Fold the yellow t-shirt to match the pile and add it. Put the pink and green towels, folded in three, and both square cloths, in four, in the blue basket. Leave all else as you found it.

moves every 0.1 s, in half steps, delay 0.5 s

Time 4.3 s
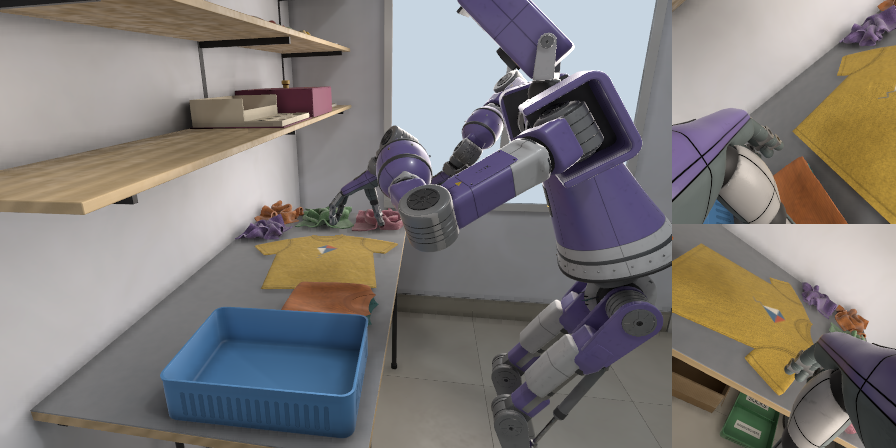C518 R574601596500600500404500529096t515488623i521606624m504606625r487607622e645507627 L511580517500600500596500471096t515512623i521394624m504394625r487393622e539554437

hold
B501499501
B505495502
B510489504
B515483507
B519478509
B523474511
B527471512
B529468514
B532465515
B533464515
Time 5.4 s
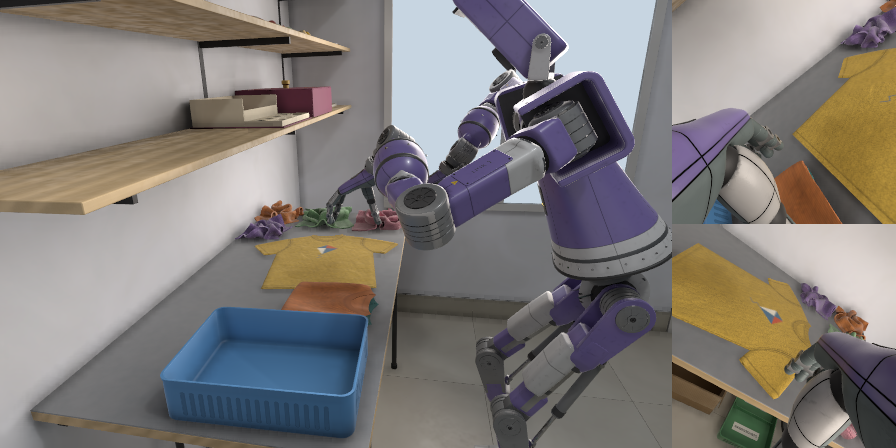C518 R570601601500600500404500527096t515488623i521606624m504606625r487607622e639507635 L508580521500600500596500473096t515512623i521394624m504394625r487393622e536554443

B533463516
B532464516
B532464515
B530467514
B528469513
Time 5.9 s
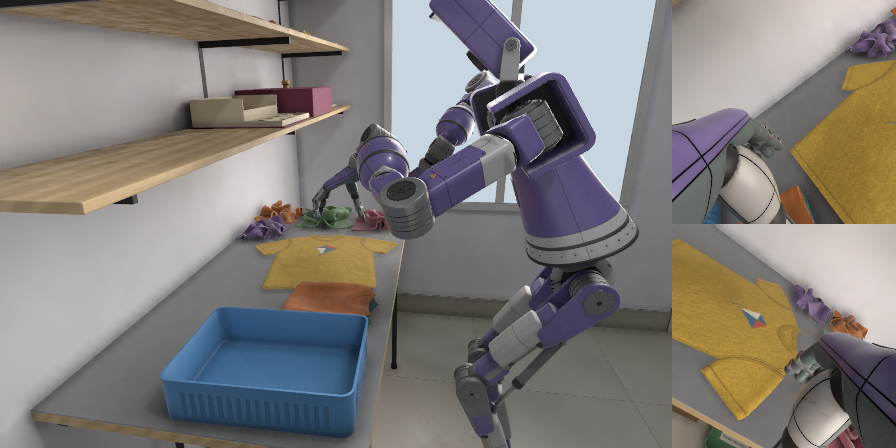C518 R555601619500600500403500523096t515488623i521606624m504606625r487607622e621507657 L497580535500600500597500477096t515512623i521394624m504394625r487393622e529554459

B525473512
B521477509
B516482508
B512487506
B507492503
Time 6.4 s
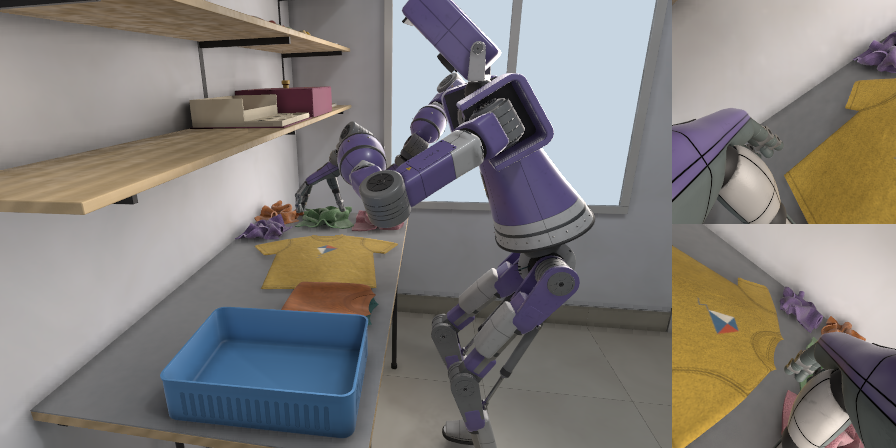C518 R537601637500600500401500517096t515488623i521606624m504606625r487607622e602507678 L484580550500600500599500483096t515512623i521394624m504394625r487393622e521554476

hold
hold
hold
hold
hold
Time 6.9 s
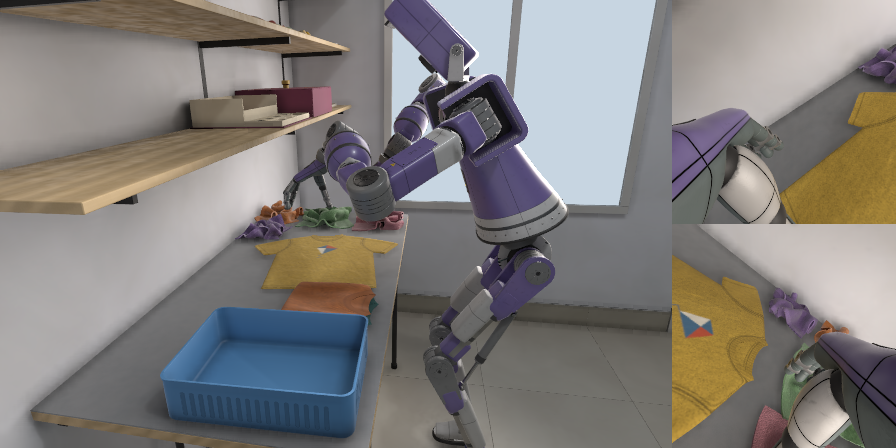C518 R527601647500600500401500514096t515488623i521606624m504606625r487607622e592507688 L476580558500600500599500486096t515512623i521394624m504394625r487393622e516554484

hold
hold
R485504488500498500500t500501500i500499500m500499500r500499500 L519520481500498500500t500499500i500501500m500501500r500501500
R472508477500496500500t500504501i500498501r500494500e499564510 L536542464t500496501i500502501r500506500
R469512478t500516504i500492503m500495501r500494500e485556505 L543550458500498500500t500485504i500508503m500505501r500507500e528512470
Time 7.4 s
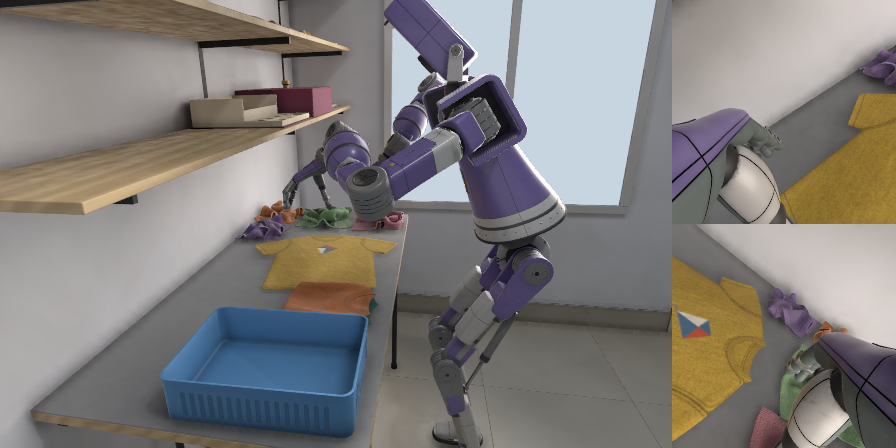C518 R527601647500600500401500514096t515488623i521606624m504606625r487607622e592507688 L476580558500600500599500486096t515512623i521394624m504394625r487393622e516554484

R472510484t500505501i500494501m500495500e460518500 L539544463500496500500t500495501i500506501m500505500r500504500e536514458
R471512481500498500500t500504500i500495500m500494500r500495500e434490495 L536544464t500496500i500505500m500506500r500505500
R468512476499496502500t500499499i500501499r500495500 L535544462500498500500t500501499i500499499r500505500
R469520474500496500500t500503499i500502498m500494500r500495500 L540556459501496498500t500497499i500498498m500505500r500505500
R470518477500496500500t500506499i500498498r500495500 L541552464500496500500t500493500i500502498m500505500r500505500
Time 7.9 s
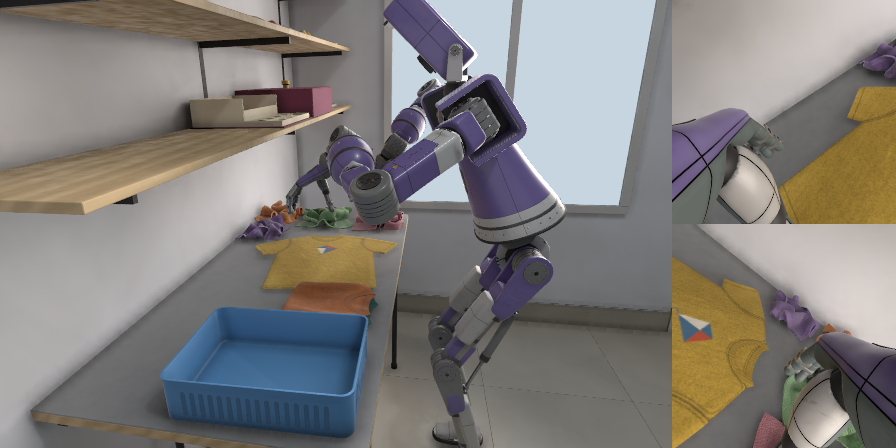C518 R524602644500600500401500512096t515491624i521604625m504605625r488603622e591516689 L481586554500600500599500487096t515509624i521396625m504395625r488397622e521557477

R473520480499496502500t500506499m500494500r500495500 L537550467500496500500m500506500r500505500
R477522481499496502500t500503500i500510498m500495500r500495500 L532548471500496500500t500494499i500490498m500505500r500505500
R480524484500496500500t500504500m500494500r500495500 L530546477500496500500t500497500m500506500r500505500
R484522490500496500500t500504500m500495500r500495500 L523544483500496500500t500497500m500505500r500505500
R490524492500496500500m500495500r500495500 L520544486500496500500t500497500m500505500r500505500
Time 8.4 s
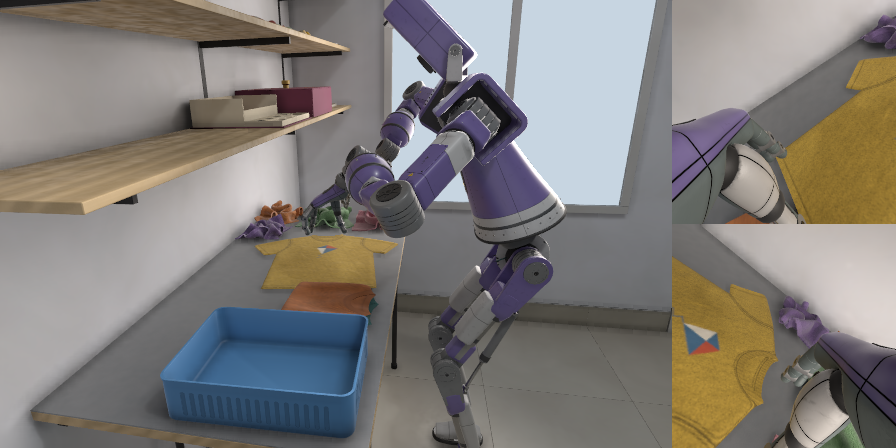C518 R516606638501600500401501510081t515499625i521594628m504597625r488596622e572513686 L492599544500600500600500490082t515501626i521406627m504403625r488405622e533560466

R493526495t500504500m500495500r500495500 L516542491m500505500r500505500
R497526497t500504500m500495500r500495500 L513538494t500497500m500505500r500505500e510506497
R497528497m500495500r500495500 L510536495t500497500m500505500r500505500e507504498
R499532497t500503500m500495500r500495500 L510536497m500505500r500505500
R499534497t500503500m500495500e478516490 L510534497t500497500m500505500
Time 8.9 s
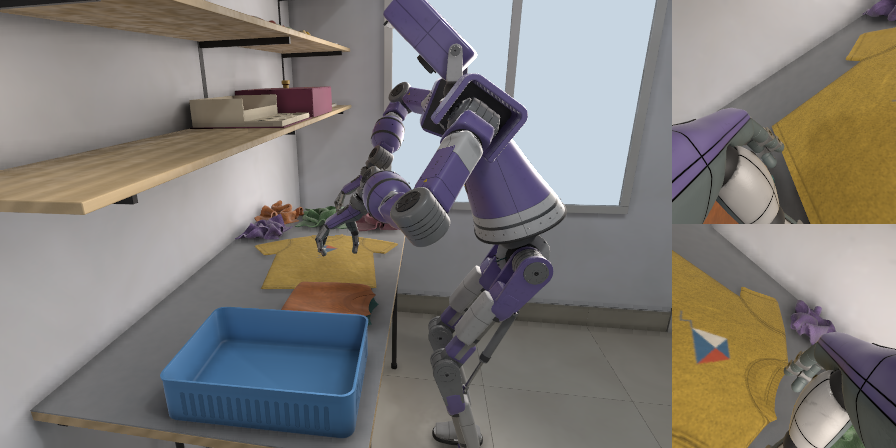C518 R510612634500600500400500506074t515506625i521603625m504588625r488587622e562515683 L499611537500600500600500494075t515494625i521397625m504411625r488413622e542563461

R499536497t500503500m500495500r500496500e469510485 L508534496t500497500m500505500r500504500
R499536497t500503500e466508482 L505532498t500497500m500504500
R501536498t500503500e468510482 L504528499t500497500
R500524500t500503500e481508489 L502516501t500497500
Rt500503500e491502495 L502506501t500497500
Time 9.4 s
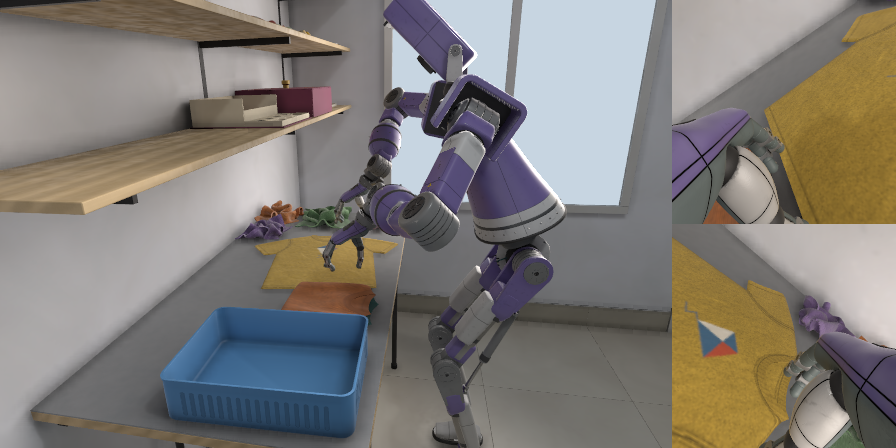C518 R509620633500600500400500506066t515511625i521603625m504581626r488580622e557520681 L503621536500600500600500494067t515490625i521397625m504419625r488420622e545565460

R500500500t500507499i500496501m500497499r500508500 L500500500t500497500
Rt501519497i500489503m500494499r500507500 Lt500493499i500504501m500502499r500492500
Rt499500500i500498500m500501500r500499500 Lt501481496i500512502m500506498r500493500
Rt499495501i500498499m500502501 Lt499500500i500502500m500499500r500501500
Ri500498498 Lt499505501i500502498
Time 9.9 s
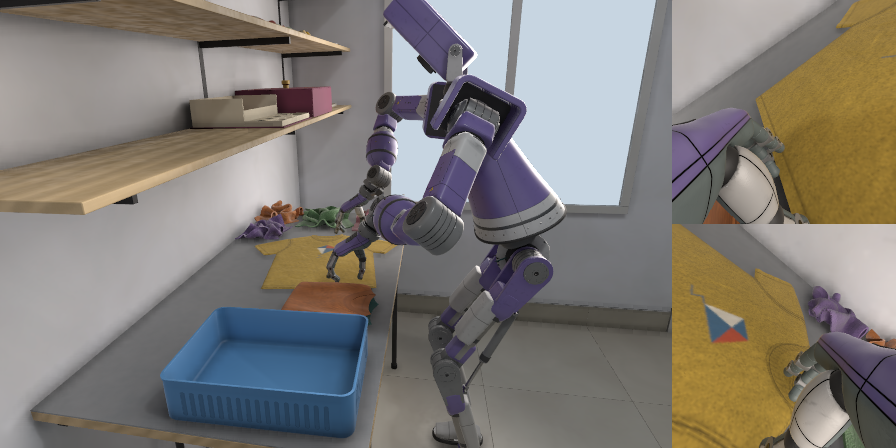C518 R509628633500600500400500506059t515515625i521603625m504577626r488577622e551522677 L504628535500600500600500494060t515486625i521397625m504424625r488423622e546566461

Rt500496500m500501500 Li501499497
Lm500499500
Ri500495499 Li500506499
Ri500490500 Li500511500
Ri500490500 Li500513500
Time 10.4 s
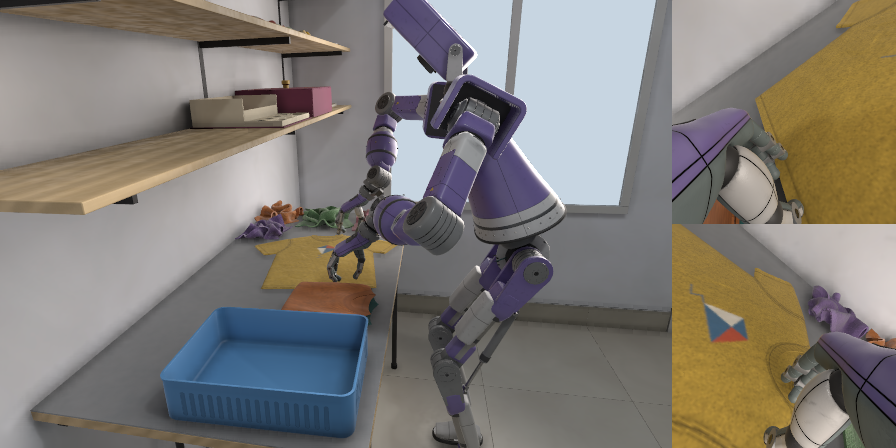C518 R509628633500600500400500506049t515520624i521593628m504576626r488578622e551522677 L504628535500600500600500494044t515476623i521408628m504426625r488420622e546566461

Ri500490500 Lt501494499i500502500m500502500
R500502500t501514498i500496499m500496499 L500502500t502480496i500507500m500506499
R500508500499500502500t501500500m499500500 L500510500t500501500i500504500m500499500
R501516498t500497500i500498500m500501500 L499518502499498502500
R500518500499500504500e493514495 L499518502m500497501
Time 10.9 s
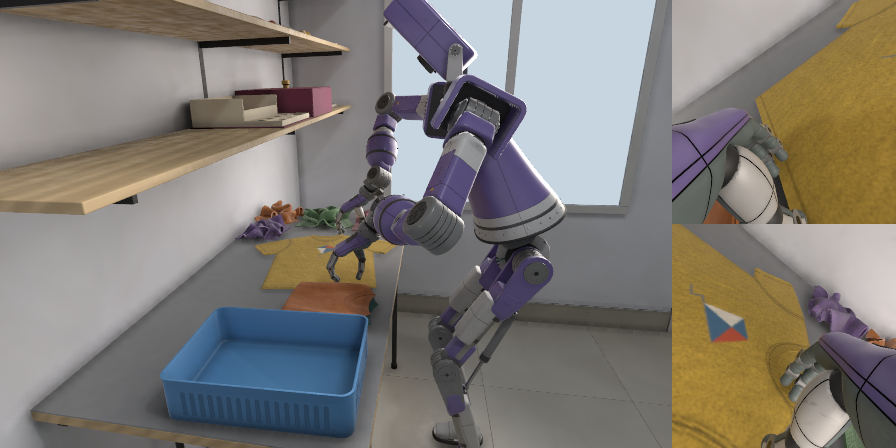C518 R509628633500600500400500506048t515517624i521584626m504576625r488577622e551522677 L504628535500600500600500494047t514482625i521416625m504424625r488423622e546566461

R500516500e490510492 L499514502501500503500
R500512500e488504492 L500512500
R501510498e488502492 L500510500
Re493502495
R500504500 L500504500
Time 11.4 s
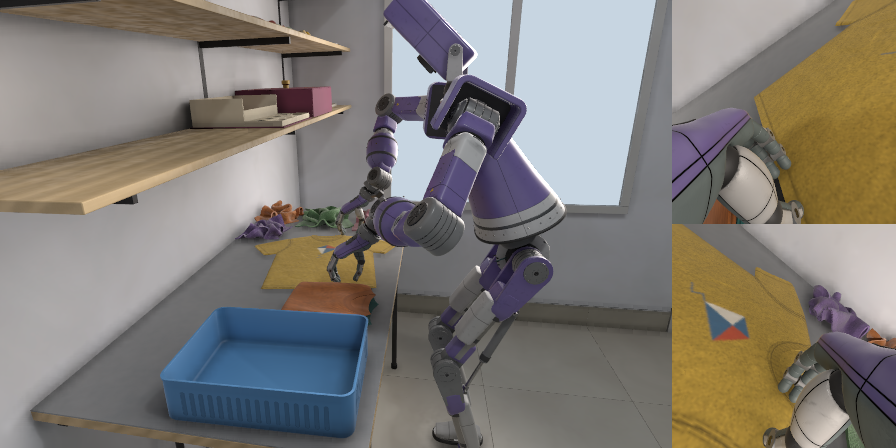C518 R509630633499600500400499506042t515519624i521577625m504576625r488577622e550524676 L504630536499600500600501495041t515480624i521424625m504424625r488423622e547568462

Rt500500501 Lt501501500
Ri501501500 Lm500499500
hold
Rt501500500
hold
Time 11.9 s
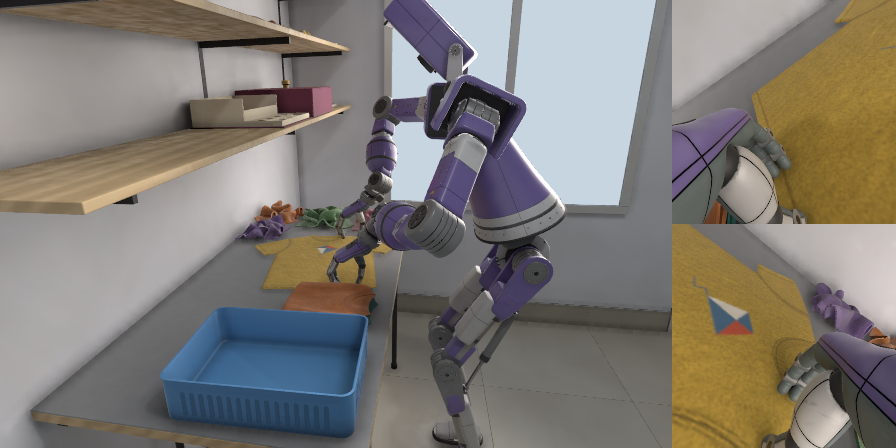C518 R509632632498600500400498506044t515517624i521576626m504576625r488577622e548525675 L504632536498600500600502495043t514482624i521424625m504424625r488423622e547568462

Rt501503500i500497500m500498500r500497500 Lt501498500i500503500m500503500r500503500
Rt501507499i499495499r500494500 Lt501493499i500504499m500502499r500507500
Rt502521496i499488498m500495499r500494500 Lt502480496i500511498m500506499
Rt503534490i499482496m500491498r500495500 Lt503468491i499517496m500509498
Rt503534487i500481495m500489497r500496500 Lt503468488i499518495m500511497r500503500
Rt502520492m500490498r500495500 Lt502480492i499513497m500510498r500505500
Rt500503500i500495499r500493500 Lt500496500i500505500r500507500
Rt500498503i500496500m500498501 Lt500502502i500503500m500502501r500506500
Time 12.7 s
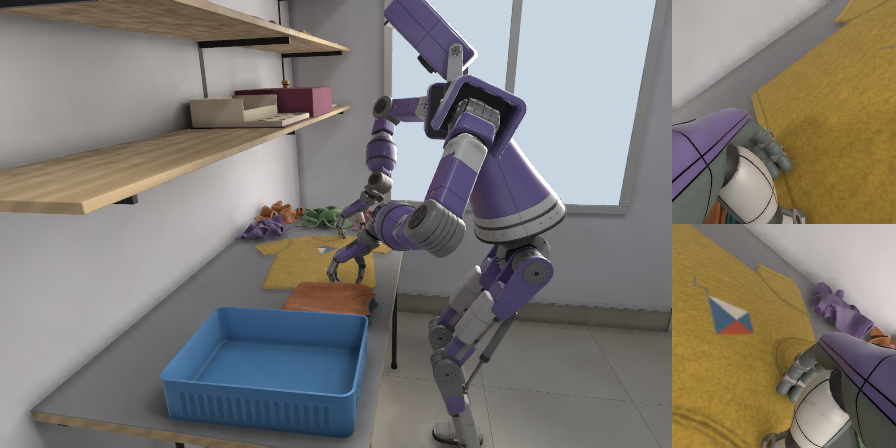C518 R509632632498600499400498506034t515523624i521571625m504574625r488572622e548525675 L504633536498600500600502495033t515476623i521429624m504426625r488428622e547568462

Rt499493503i500499500m500501501r500498500 Lt499505503i500503500r500506500
Rt498483507i500507502m500502503r500501500 Lt499506503i500502500m500500501r500505500
Rt499490505i500505502m500503502r500497500 Lt499506503i500500501m500500501
Rt500500501i500500501m500500501 Lt500502502i500501501m500501501
Rt502517494i500490497m500496498r500496500 Lt501491497i500506498m500504499r500501500
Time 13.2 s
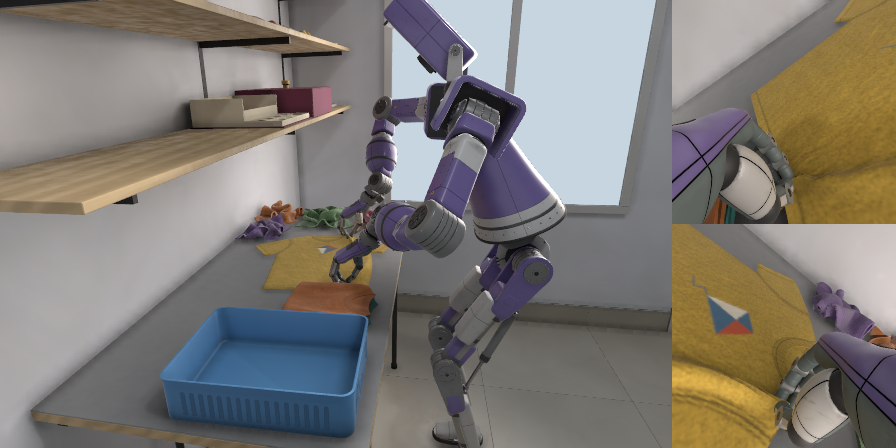C518 R509633632498600500400498506000t517547618i521560623m504562623r488564622e548525675 L504633536498600500600502495000t517454618i520440623m504438623r488436622e547568462

Rt503527488i499483494m500492497 Lt503480491i500512495m500507498r500502500
Rt504530483i499482492m500490496 Lt504473485i500517492m500510496
Ri499483493r500499500 Lt504473484i499518492r500502500
Rt504526484i499482492r500498500 Lt504473484i498519492m500507497r500502500
Rt504524486i499481492m501494498 L500502500t504473485m501507498
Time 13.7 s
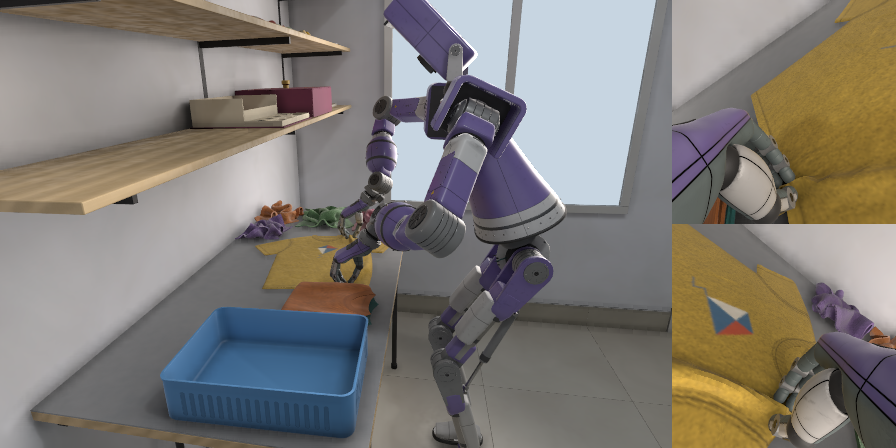C518 R509633632498600500400498506005t516541622i521560624m504563624r488561622e548525675 L504633536498600500600502495002t516458621i520443624m504440624r488441622e547568462

Rm501493498r500498500 Lt506473485i502521492m501507498r500502500
Rt505524486i501480492 Lt507472484i504522491m501508497
Rt505525485i501479491m500492497r500498500 Lm501509497r500502500
Lt507471483i503523490m501509496r500502500
R500502500m500491497r500498500
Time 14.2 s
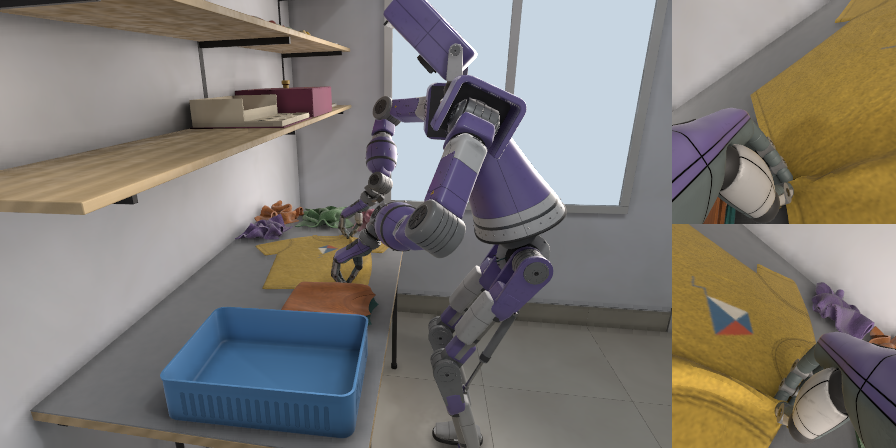C518 R509633632498600499400498506000t515549619i519559624m504558623r488558622e548525675 L504633536498600501600502495000t513455620i516441624m504444623r488444622e547568462

Rt504522486i491485493m501490496r500498500 Lt506470483m500509496
Ri491486494 Lm500510496r500501500
Ri492484493 Li498522490
Ri496481491 Lr500501500
Rt505522486i497479490r500499500 Lt506471483m500511495
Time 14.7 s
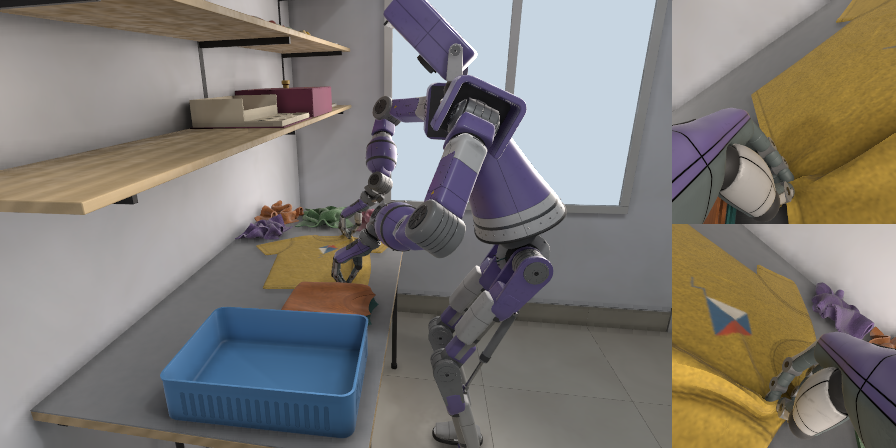C518 R509633632498600500400498506000t516553618i529554623m503558624r488556622e548525675 L503633536498600500600502495000t515455620i521443625m505445624r488447622e547568462

Rm502488495 Li497522490r500501500
Lt506470482i497523489
R499504502500498500500 Lr500501500
hold
Lt506470482m500512495
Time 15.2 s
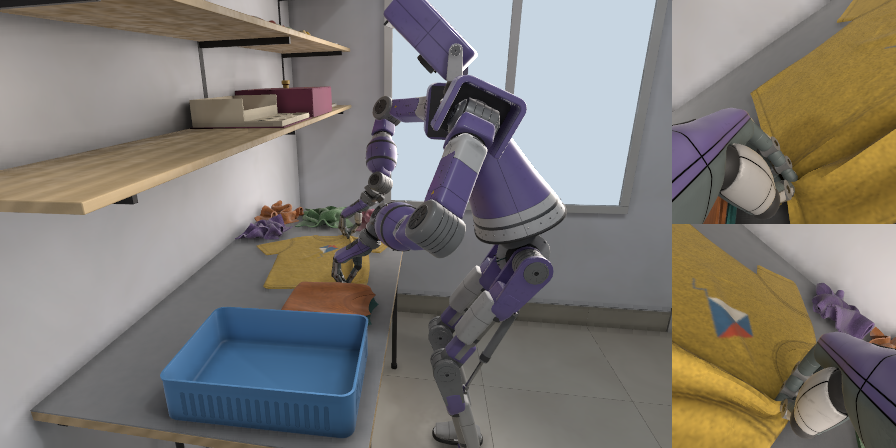C518 R509633632498600500400498506000t511554617i517559625m503560625r488554622e548525675 L503633535498600500600502495000t515454621i522444625m505444624r488448622e547568462

hold
R498496499 L500496500r500501500
R497486501 L500486500t506470482i497523489
R496478501m501486494 L498478499
R496476501 L497474501t507470482m502512494r500501500
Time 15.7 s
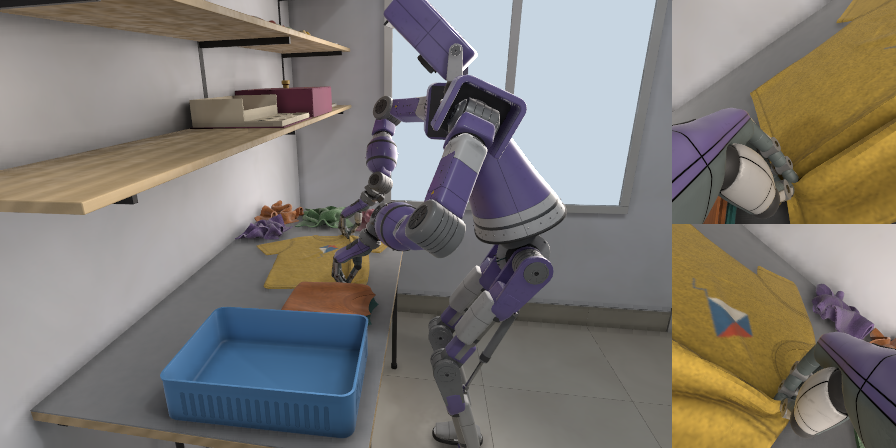C518 R509632632498600500400498505000t513554618i520558625m504560625r488554622e548525675 L504633536498600500600502495000t514454621i522445625m504445625r488449622e547568462

R498476499 L496474501t507470482
R497474501502500501500i499477489 L496474501
R497476501 L496476501
R496476501e499478497 L497476501i498524488
R496476501t507522486i496480490r500499500 L497476501
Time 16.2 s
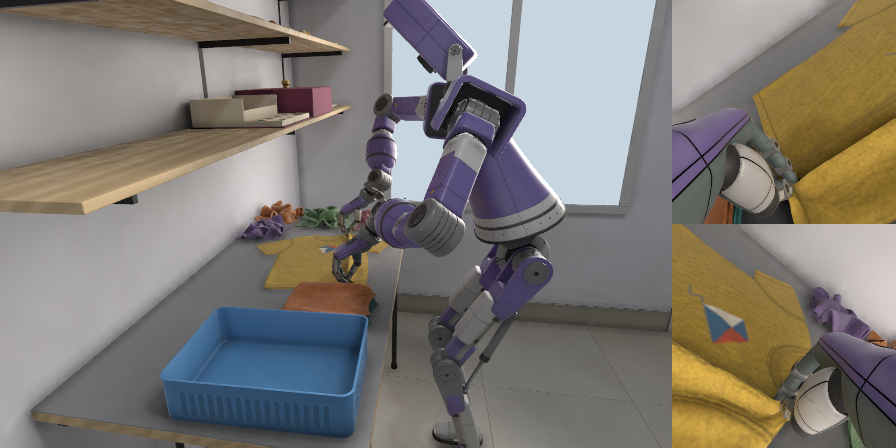C518 R509629633498600500400498505000t513555618i520558625m504560626r488554622e549522676 L503629536498600500600502495000t514453621i522445625m503445625r488450622e547567461

R498476499 L497476501i498524488
R498482499 L498482499
hold
hold
hold
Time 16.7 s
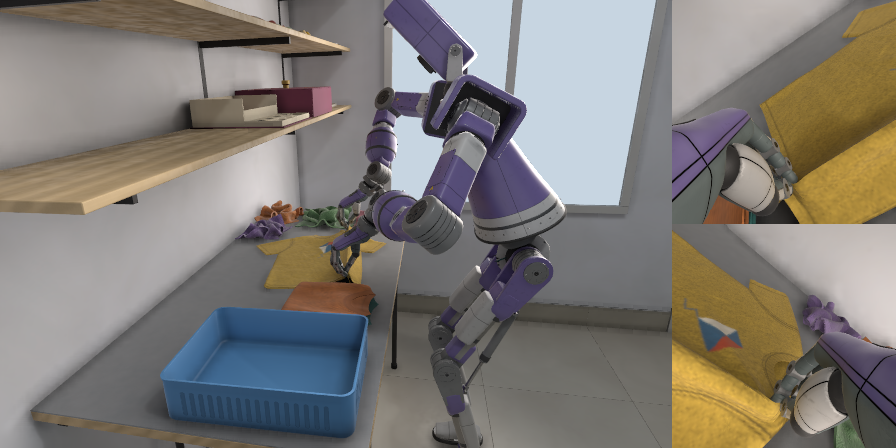C518 R508622633497600500400497505000t513555618i524554624m504560626r488553622e550516676 L502622536498600500600502495000t513452621i521444625m503445626r488451622e545565461

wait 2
R493480502 L493480502
R486462503 L487462502e481484500
R482454502 L481454500e478480501
R480456501 L481456500498500499500e482484502
R478458501500502500500 L478458501e482486504
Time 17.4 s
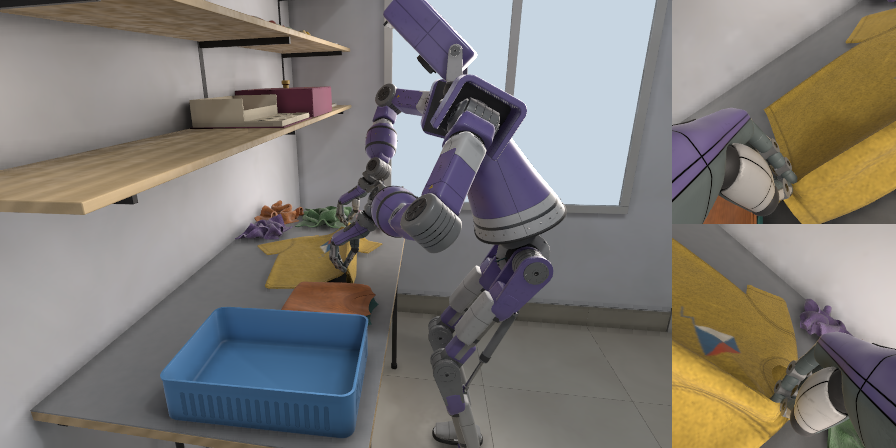C518 R507620633498600500400498505000t513555618i524554624m504560626r488553622e551515676 L502620536498600500600502495000t513452621i521444625m503445626r488451622e545565460

R478460503 L476460502e482486504
R476462502 L474462501e482486504
R471462503 L474464501
R471466503 L472468501
R471468503 L470468502499500502500
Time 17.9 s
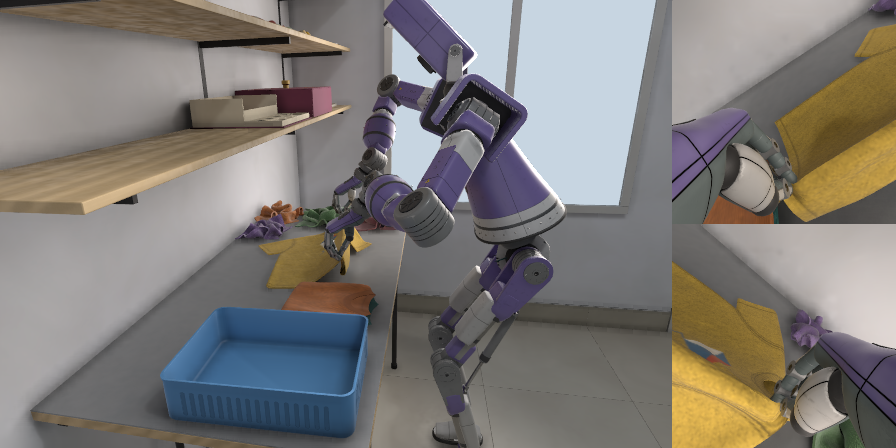C518 R503609633497600500400497505000t513555618i524554624m504560626r488553622e552505675 L498609536498600500600502495000t513452621i521444625m503445626r488451622e540561460

R469468504e504482495 L467468503
R467470503e506490500 L467468503
R465470502e504492499 L465470502
R463472502e498494495 L465472502
R460472500e496494494 L461474501
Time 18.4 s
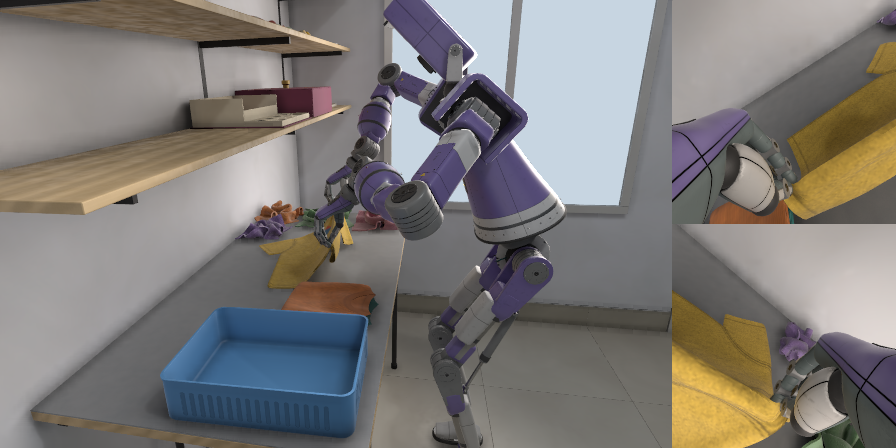C518 R496599634497600500400497506000t513555618i524554624m504560626r488553622e552496672 L490600536498600499600502495000t513452621i521444625m503445626r488451622e536557462

R459474502e494496494 L459474502
R458476504e495498496 L459476502
R456476503e490498492 L456476503
R454480503e486502491 L454480503
R457482502e484504490 L457482502
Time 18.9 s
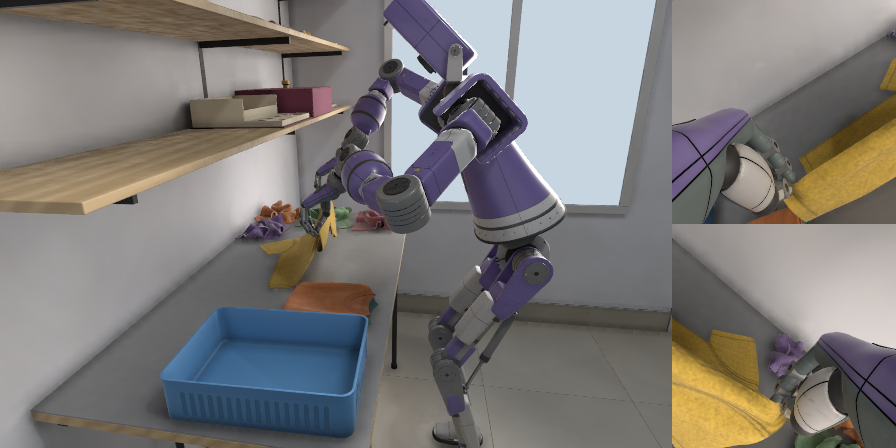C518 R486591634498600500400498506000t513555618i524554624m504560626r488553622e552493671 L481592537498600499600502495000t513452621i521444625m503445626r488451622e531555464

R474490501e491502495 L472488501
Re498502499
R500500500
R500500500
hold
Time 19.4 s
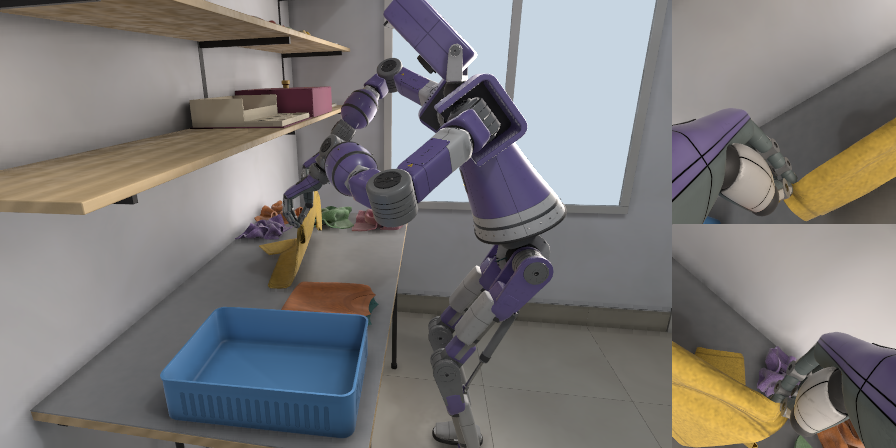C518 R474586635498600500400498506000t513555618i524554624m504560626r488553622e549493669 L469586538498600499600502495000t513452621i521444625m503445626r488451622e525552468

hold
hold
hold
hold
hold
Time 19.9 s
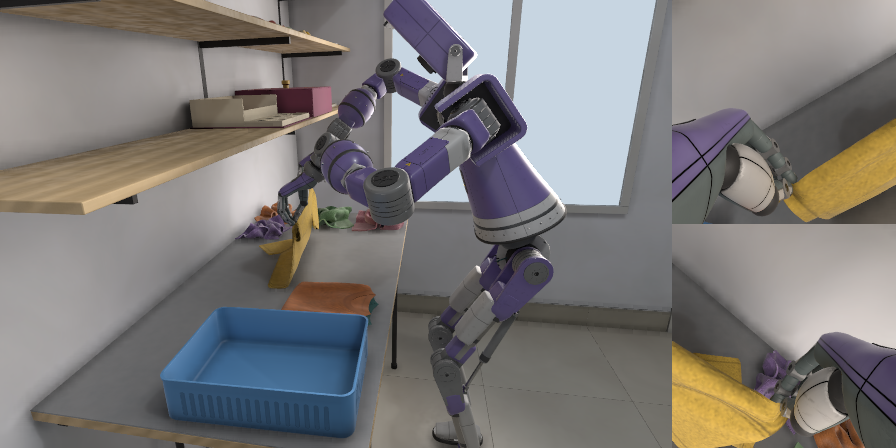C518 R473585635497600500400497506000t513555618i524554624m504560626r488553622e549493669 L468585538497600499600503495000t513452621i521444625m503445626r488451622e525552469

hold
hold
hold
hold
hold
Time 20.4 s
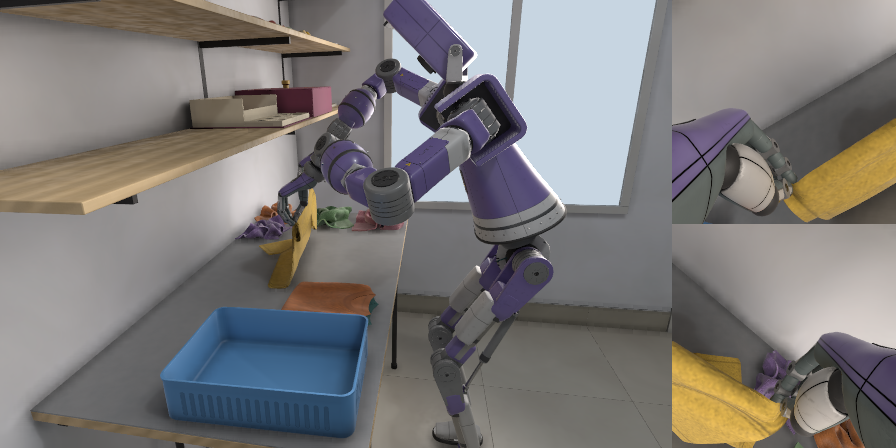C518 R473585635497600500400497506000t513555618i524554624m504560626r488553622e549493669 L468585538497600499600502495000t513452621i521444625m503445626r488451622e525552469

hold
hold
hold
hold
hold
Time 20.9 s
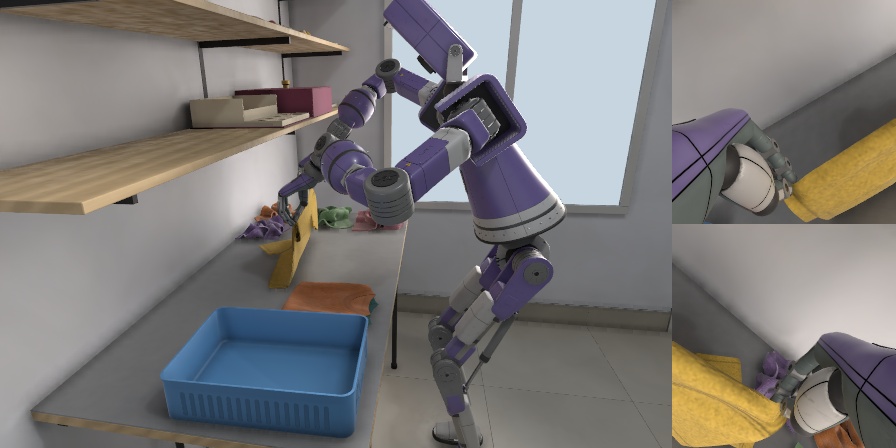C518 R473585635497600500400497506000t513555618i524554624m504560626r488553622e549493669 L468585538497600499600502495000t513452621i521444625m503445626r488451622e525552469

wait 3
R513504500499500502500 L513504498501500503500
R526508499501500504500 L526510499501500504500
R532512499500500506500 L533512497501500504500
R533516497500500506500 L533514497501500504500
R533518497501500504500 L531518496502500505500
R532518499501500504500 L533520497501500504500
R534520499500500506500 L533520497501500504500
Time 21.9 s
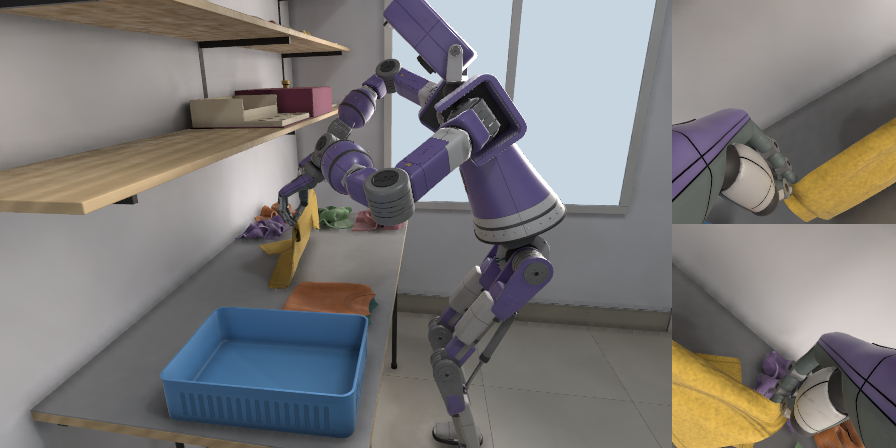C518 R475586635497600500400497506000t513555618i524554624m504560626r488553622e551495671 L470586538496600500600504495000t513452621i521444625m503445626r488451622e526553467

R535522498500500506500 L535522498500500506500
R537526498500500506500 L537526498500500506500e522506485
R537528498500500506500 L537528496502500507500e524506487
R539534499500500506500 L537532496501500509500e526512488
R537536498501500509500 L537536496499500508500e525516490
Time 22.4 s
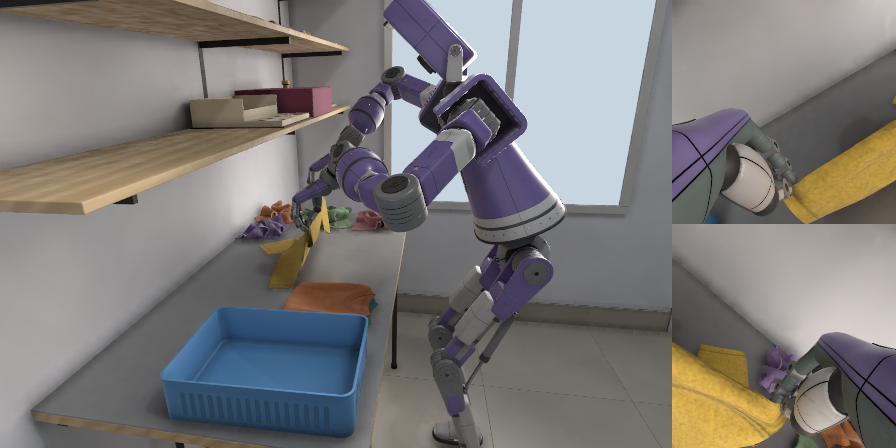C518 R483590634491600500401491505000t513555618i524554624m504560626r488553622e557502677 L478590537492600501600508494000t513452621i521444625m503445626r488451622e532555464

R537536498501500509500 L537536498499500508500
R539540497501500509500 L539540499502500507500
R539540497500500506500e511534506 L539540499502500507500
R537538498499500508500e503522503 L537538498501500509500
R534536499499500508500e494516498 L535536498499500508500
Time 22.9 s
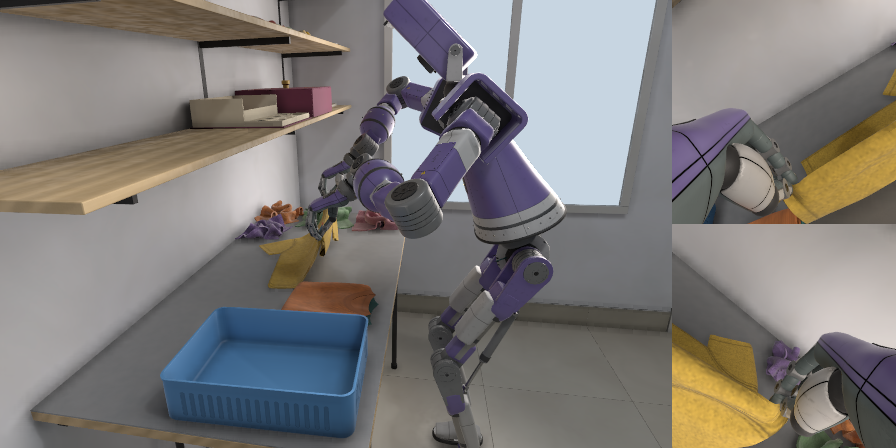C518 R493598634485599501401485505000t513555618i524554624m504560626r488553622e562512682 L488598536485599501599515494000t513452621i521444625m503445626r488451622e538558460

R533538497501500509500e487520495 L533538497499500508500
R532538499502500507500e484522492 L530536498501500509500
R530538498502500507500e481520493 L530538498501500509500
R530536498501500509500e476522489 L530538498499500508500
R530538498499500508500e473524486 L530538498500500506500
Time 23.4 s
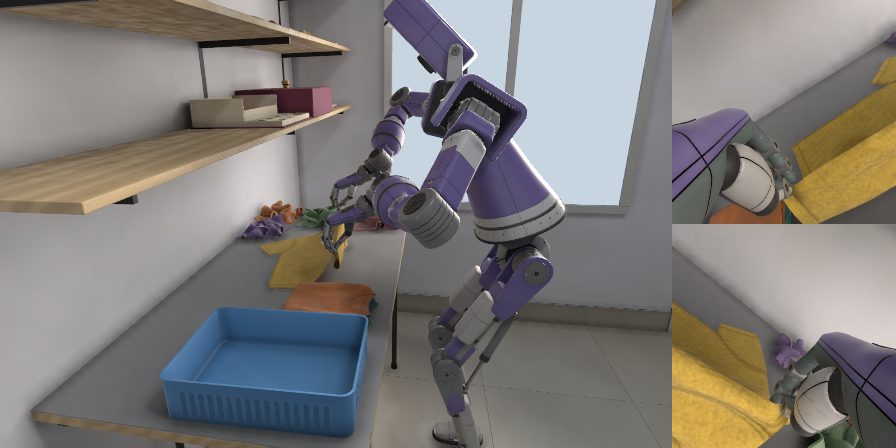C518 R503608633477597501403477505000t513555618i524554624m504560626r488553622e564520684 L497608536477597502597523495000t513452621i521445625m503445626r488451622e546563459

R528536499499500508500e470524483 L526534499502500507500
R523532500502500507500e459520477 L526532499501500509500
R522530499e446514468 L522530497
R520528497e428506453 L520528499
R520526497e409502429 L518524498
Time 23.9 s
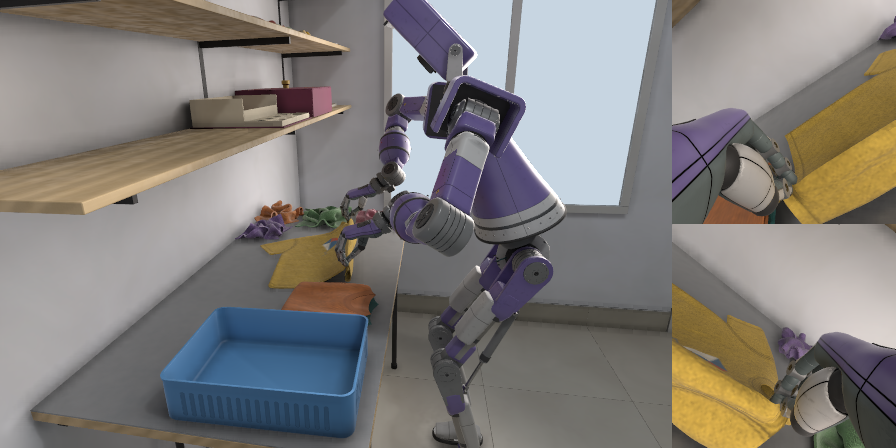C518 R511617633470595502405470505000t513555618i524554624m504560626r488553622e559526681 L505618536470595502595530494000t513452621i521445625m503445626r488451622e552568459

R515520499e405500415 L518522498
R508510503e439500440 L515522499
Re477500475 L515520501
L510510501
R500500500
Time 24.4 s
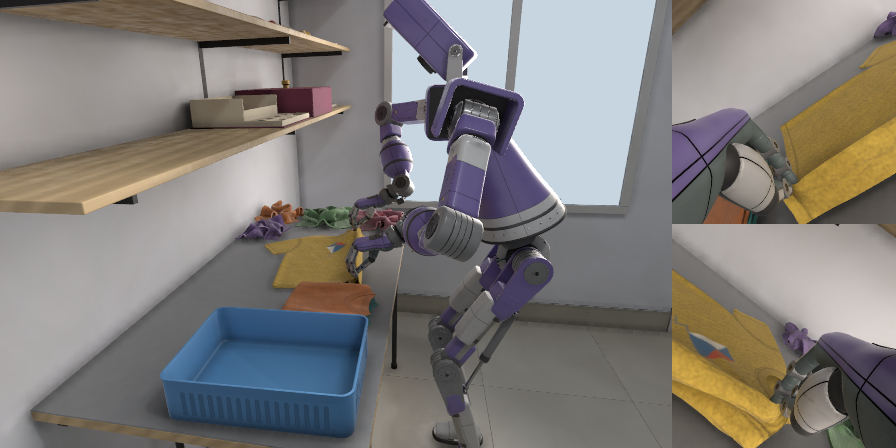C518 R517626632466594502406466505000t513555618i524554624m504560626r488553622e542529670 L511626535466594502594534495000t513452621i521445625m503445626r488451622e557571459

hold
hold
hold
hold
hold
